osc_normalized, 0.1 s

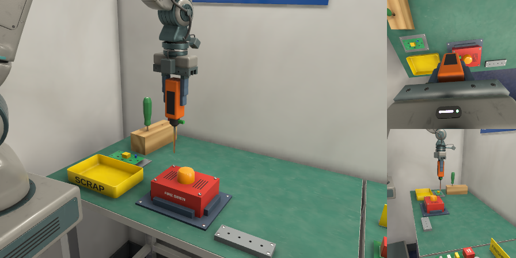R 472 -203 262, 1 0 -100, -14 -99 0, 42. Base. Camera -272 -551 486, 87 34 -35, 38 -93 4

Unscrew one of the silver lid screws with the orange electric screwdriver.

[-0.018, -0.014, -0.025, 0.000, 0.000, 0.000, 0.42, 0.000, 0.000, 0.000]
